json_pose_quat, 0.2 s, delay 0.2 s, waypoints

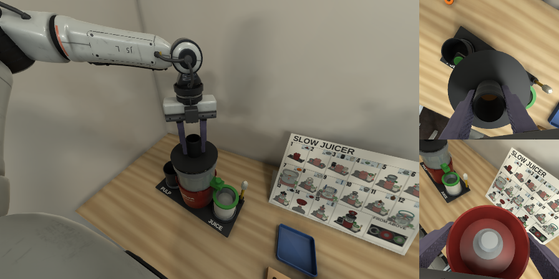R 296 -275 409, 44 36 -82, 64 -77 0, 123. L 427 238 276, -1 0 -100, 60 -80 0, 46. Base. Camera 147 39 585, 70 35 -63, 45 -89 0
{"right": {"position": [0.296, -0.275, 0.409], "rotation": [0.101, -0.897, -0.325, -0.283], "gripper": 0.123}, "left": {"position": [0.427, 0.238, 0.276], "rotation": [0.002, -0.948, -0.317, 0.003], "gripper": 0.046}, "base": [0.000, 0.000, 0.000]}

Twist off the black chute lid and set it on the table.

{"right": {"rotation": [0.102, -0.899, -0.322, -0.280], "gripper": 0.113}, "left": {"position": [0.426, 0.238, 0.284], "rotation": [0.002, -0.949, -0.315, 0.002], "gripper": 0.035}, "base": [-0.001, 0.000, 0.000]}
